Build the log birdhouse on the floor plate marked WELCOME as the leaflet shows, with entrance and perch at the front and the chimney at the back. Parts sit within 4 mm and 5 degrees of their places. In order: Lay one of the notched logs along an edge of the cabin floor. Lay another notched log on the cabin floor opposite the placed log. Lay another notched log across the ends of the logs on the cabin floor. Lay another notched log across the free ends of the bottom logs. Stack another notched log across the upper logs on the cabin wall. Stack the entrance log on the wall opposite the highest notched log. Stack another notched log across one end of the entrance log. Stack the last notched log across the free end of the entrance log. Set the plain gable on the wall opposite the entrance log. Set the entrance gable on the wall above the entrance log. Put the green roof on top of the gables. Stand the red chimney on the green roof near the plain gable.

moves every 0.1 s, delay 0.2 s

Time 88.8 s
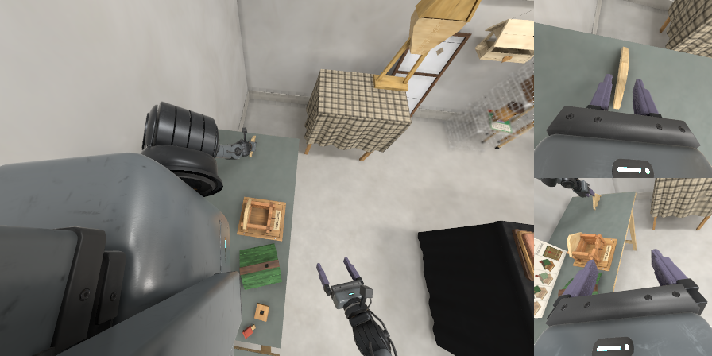C569 R560677238482558580598505518094e528616126 L476738402510577563599500485038e422630328

L501511508501500500500
L503521516
L505525519
L503526519
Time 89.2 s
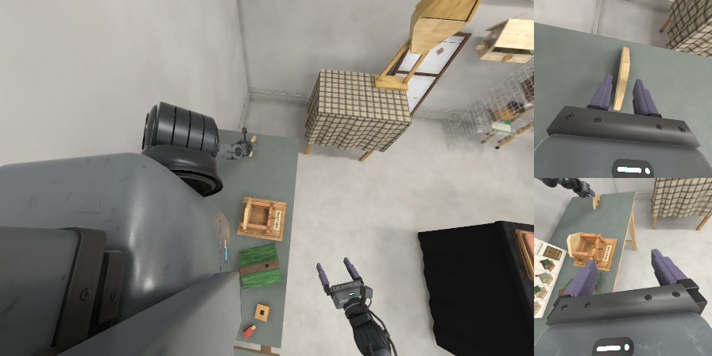C569 R560677238482558580598505518094e528616126 L476740403509577563599500485038e425631328

L502522515
L502516511
L500508506
L500502502
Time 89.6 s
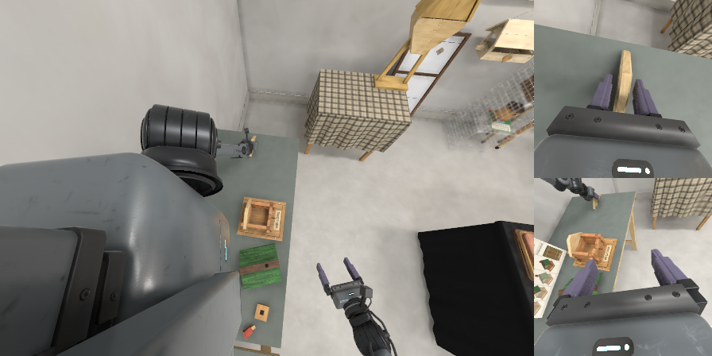C569 R560677238483558580598505518094e528616126 L477751412510577564599500485038e444637332

hold
hold
L500500500500500500462
hold
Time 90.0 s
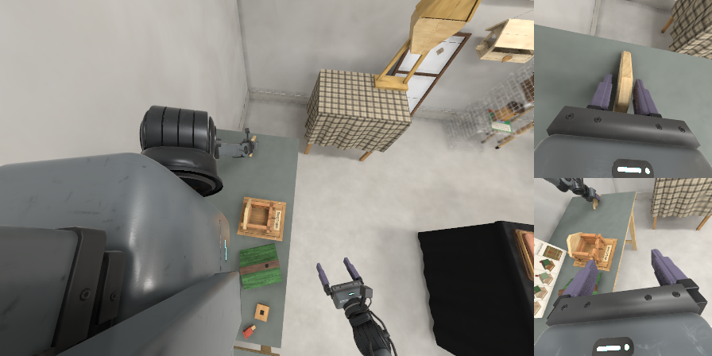C569 R560677238482558580598505518094e528616126 L477753413510577563599500485038e445638332

hold
hold
hold
hold
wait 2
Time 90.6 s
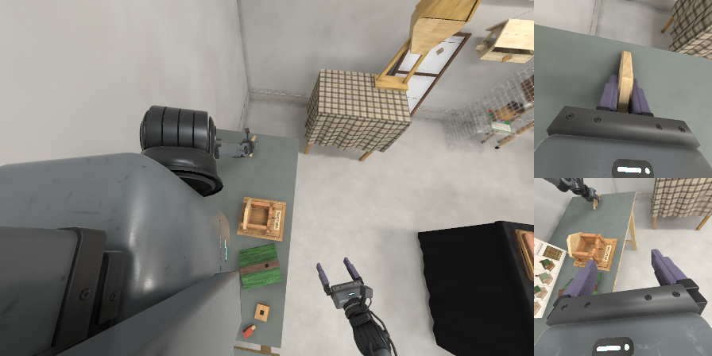C569 R560677238482558580598505518094e528616126 L477753413510577563599500485021e445638332

L502484498500501500500
L505467495500503500500
L510456489501506500500e451479500
L520451481501508499500e455477499
L527451474500510499500e462476502
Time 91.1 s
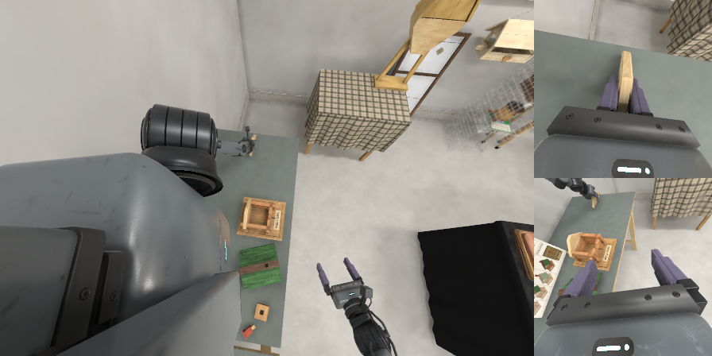C569 R560677238482558580598505518094e528616126 L479743411511577563598500482021e430632332

L530454471501513500500e470477505
L533457468501514500500e478479506
L534460465501514499500e483481507
L536462464501515499500e488483508
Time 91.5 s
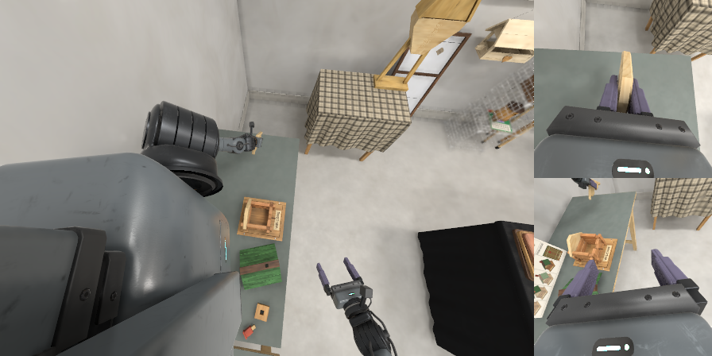C569 R560677238482558580598505518094e528616126 L490723399522576561594501466021e416622334

L537464463500516500500e493485509
L538465462500516500500
L538467462501516499500
L537468461501516499500
